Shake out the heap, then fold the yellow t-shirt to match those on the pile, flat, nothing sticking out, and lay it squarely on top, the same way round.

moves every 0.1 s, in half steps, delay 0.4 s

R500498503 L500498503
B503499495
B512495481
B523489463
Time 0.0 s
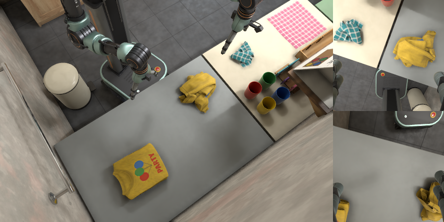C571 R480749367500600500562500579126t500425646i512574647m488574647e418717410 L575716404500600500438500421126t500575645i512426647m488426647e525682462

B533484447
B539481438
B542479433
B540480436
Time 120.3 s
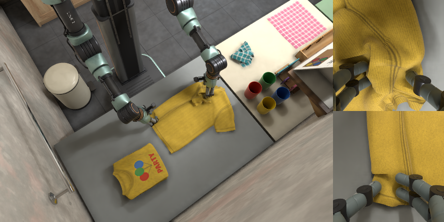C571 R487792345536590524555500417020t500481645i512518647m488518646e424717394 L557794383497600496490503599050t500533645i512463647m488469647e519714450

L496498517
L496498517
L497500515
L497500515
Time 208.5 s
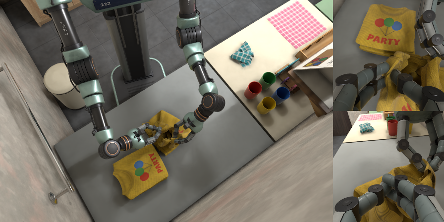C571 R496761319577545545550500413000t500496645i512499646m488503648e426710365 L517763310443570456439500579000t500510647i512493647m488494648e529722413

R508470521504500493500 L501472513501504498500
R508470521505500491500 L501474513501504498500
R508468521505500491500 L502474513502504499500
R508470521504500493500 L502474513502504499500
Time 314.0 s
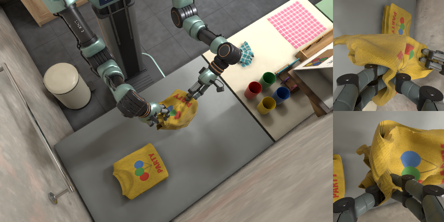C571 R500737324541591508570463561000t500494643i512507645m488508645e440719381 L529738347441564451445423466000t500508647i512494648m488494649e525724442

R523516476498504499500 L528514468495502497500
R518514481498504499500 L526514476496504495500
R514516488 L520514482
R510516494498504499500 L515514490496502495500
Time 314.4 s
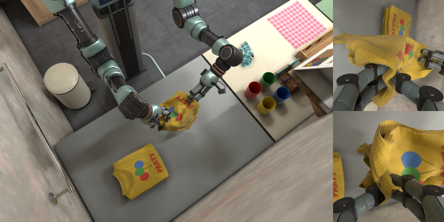C571 R502738322541591508570463561000t500494643i512507645m488508645e441718379 L532739344441564451444423468000t500508647i512494648m488494649e527723440

R508518498 L512516495
R506520501501502498500 L506518501499502497500
R504522505505500499500 L504518505503500499500
R499522509509500501500 L502520508504500500500
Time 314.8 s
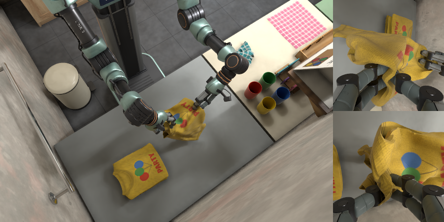C571 R507742317541591507572463559000t500494643i512507645m488508645e442716377 L537743338441564450442424471000t500508647i512494648m488494649e532719435

R498522511509500501500 L500522512506500501500
R498524515507500500500 L498522515506500501500
R496526519507500500500 L497524517505500499500
R494526522509500501500 L495524520505500499500
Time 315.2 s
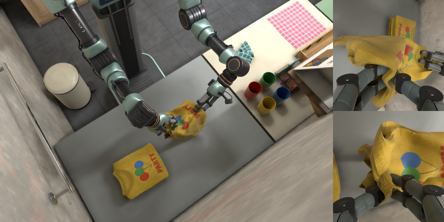C571 R508747317542590507572462558000t500494643i512507645m488508645e442716378 L539747338442564451441425472000t500508647i512494648m488494649e533719435

R491528523509500501500 L493526524504500500500
R489528526510498499500 L493528528506500501500
R489530531510498499500 L492528530507500500500
R486530536509500501500 L487530534
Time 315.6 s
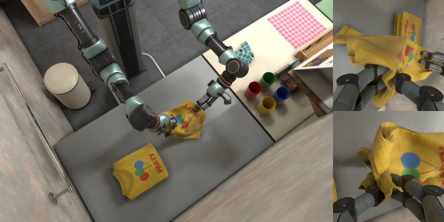C571 R508752320542590512572459555000t500494643i512507645m488508645e442717378 L539752340441566453441426469000t500508647i512494648m488494649e533719436

R484532539509500501500 L484532539504500500500
R481532544507500500500 L481532544506500501500
R480534546507498500500 L479532548507500500500
R477534551509498501500 L476534553505500499500
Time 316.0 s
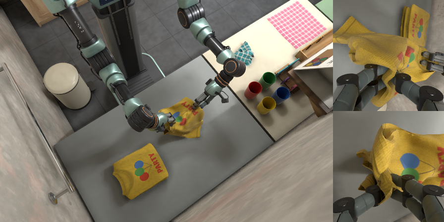C571 R507758325542589519572455553000t500494643i512507645m488508645e439719380 L538758345441568456441427466000t500508647i512494648m488494649e532722440

R475532550509500501500 L476534553504500500500
R482520534 L484520535
R494508515503500499500 L492506514
hold
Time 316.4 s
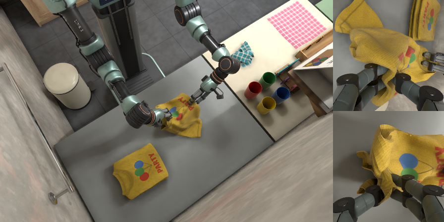C571 R503765334542588524572452550000t500494643i512507645m488508645e436723386 L535765354441570459441428462000t500508647i512494648m488494649e528726446

L500500500
hold
hold
hold
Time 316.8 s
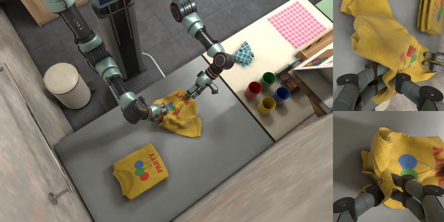C571 R500770341542587528572450548000t500494643i512507645m488508645e433726392 L531770361441571460441429461000t500508647i512494648m488494649e525728453

hold
hold
hold
hold
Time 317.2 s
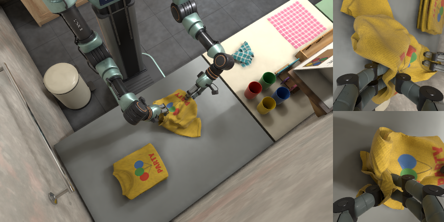C571 R500770340542586528572450548000t500494643i512507645m488508645e433726391 L531770361441571460441429461000t500508647i512494648m488494649e525728453

L499498502
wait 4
R499506502 L501506503
R501514503 L501514503
R502518501 L503516502
R503518502 L503516502
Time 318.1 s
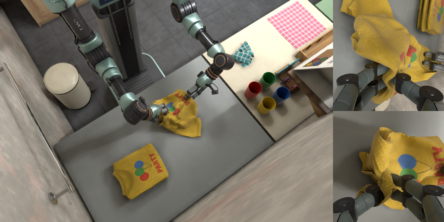C571 R500770341542586528572450548000t500494643i512507645m488508645e433726391 L531770361441571460441429461000t500508647i512494648m488494649e525728453

R504518500 L504516500
R504518500 L504516500
R506518497 L506516497
R511516493 L511516493
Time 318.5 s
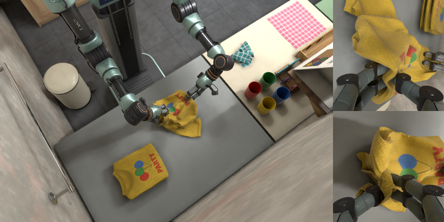C571 R501773341542586528572450548000t500494643i512507645m488508645e433726391 L532773361441571461441429461000t500508647i512494648m488494649e525728453

R516518489 L516518489
R519516483 L519518488
R517516487 L517516487
R513516489 L515516490
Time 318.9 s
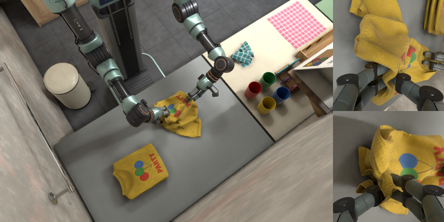C571 R502778340542586528572450548000t500494643i512507645m488508645e434725391 L533777360441570461441429461000t500508647i512494648m488494649e527728452

R508518495 L509516496501500498500
R505516499 L504518500
R502518501499500497500 L502518501
R502518501 L502518501501500498500
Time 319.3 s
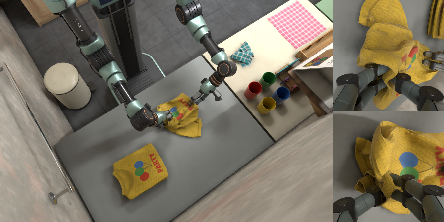C571 R506782337542586528572450548000t500494643i512507645m488508645e437723387 L537781357441570461441429461000t500508647i512494648m488494649e530726448

R502518501501500498500 L503516502502498497500
R503516502 L503516502
R502518501501500498500 L501518503501500498500
R502518501 L502516501
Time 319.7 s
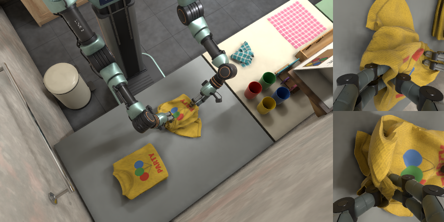C571 R507786336542586528571449548000t500494643i512507645m488508645e438722385 L538785357441571461441430461000t500508647i512494648m488494649e532725446

R499518502501500498500 L502516501501500498500
R499516502 L501516503502500497500
R499510502 L499510502
hold
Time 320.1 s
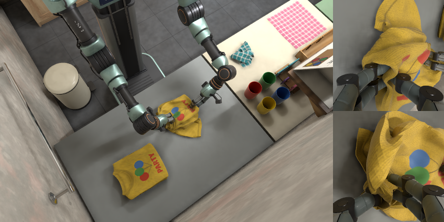C571 R508790336543585529571448548000t500494643i512507645m488508645e438721383 L539789357443572462440431460000t500508647i512494648m488494649e532724445

hold
hold
hold
hold
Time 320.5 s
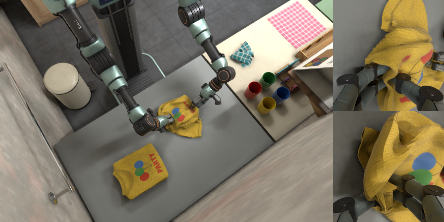C571 R508793336544585530570447548000t500494643i512507645m488508645e439720382 L539792357444573462439432459000t500508647i512494648m488494649e533723444

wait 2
R497496501t500508496i500492497m500492497 L499498502502500497500t500485492i500511494m500514493
R497492501t500501499i500498499m500497499 L501496503505500491500t500490495i500507496m500508495
R494492499t500491502i500507501m500506501 L502494504t500505498i500494498m500494497
R490494497t500490502 L504492505502500497500t500501499i500499499m500498498
R488494493t500484502i500514501m500513501 L508492507t500510499i500490499m500490498
R486494492t500492502i500506501m500506501 L509494508t500506500i500495501m500494500
R484494491t500489501i500509501m500509501 L509494508t500514499i500488500m500488500
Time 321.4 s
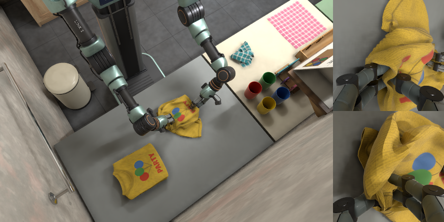C571 R508792336544585530571447548000t500494643i512507645m488508645e438720382 L540791357445575463437434458000t500508647i512494647m488494649e532724444

R482492492501502498500t500496500i500504500m500504500 L509490508t500504500i500496500m500496500
R477480489501506498500t500492500i500509500m500509500 L510482511500506500500t500510500i500489500m500489500
R469470486500510500500 L511474513500510500500t500508500i500490500m500490500
R467464485500512500500 L512468512500512500500
